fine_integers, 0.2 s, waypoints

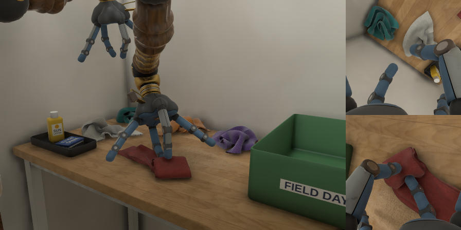R 429 -88 44, -39 -52 -76, 46 61 -65, 18, tips 0 -19 179, 145 0 158, 0 19 179, -145 0 158. L 639 251 299, 21 0 -98, -25 -97 -6, 41, tips 0 30 179, 146 0 158, 0 -30 179, -144 0 160. Base. Camera -181 -481 339, 83 50 -25, 52 -86 0
42867,-8821,4442,-8829,-26129,9618,1825,0,-1923,17903,14474,2,15827,-10,1862,17889,-14511,2,15846,63855,25105,29942,-30660,4069,-3302,4067,0,3004,17868,14577,6,15753,-8,-3023,17885,-14364,4,15973,0,0,0

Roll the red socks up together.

42869,-8833,4442,-8830,-26128,9618,1802,0,-1916,17873,14639,2,15721,-14,1859,17883,-14571,2,15761,63857,25120,29938,-30655,4070,-3299,4036,0,3015,17876,14577,6,15763,-8,-3038,17891,-14692,4,15651,1,17,3
